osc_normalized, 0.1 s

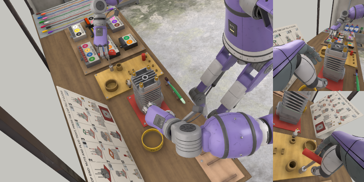R 533 -301 124, 2 3 -100, 50 87 3, 32, tips 14 23 124, 24 70 125, 6 70 125, -10 40 66. L 488 178 213, -40 -48 -78, -64 76 -13, 49, tips 15 -15 124, 24 -78 126, 6 -79 125, -10 -41 66. Base. Camera 678 537 891, -18 -57 -80, -89 43 -11

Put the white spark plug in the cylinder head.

[0.003, 0.003, 0.025, 0.000, 0.000, 0.000, 0.33, 0.000, 0.000, 0.000, 0.000, 0.000, 0.000, 0.000, 0.000, 0.000, 0.000, 0.000, 0.000, 0.000, 0.000, 0.000, 0.000, 0.000, 0.000, -0.02, 0.000, 0.000, 0.000, 0.000, 0.000, 0.000, 0.000, 0.000, 0.000, 0.000, 0.000, 0.000, 0.000, 0.000, 0.000]
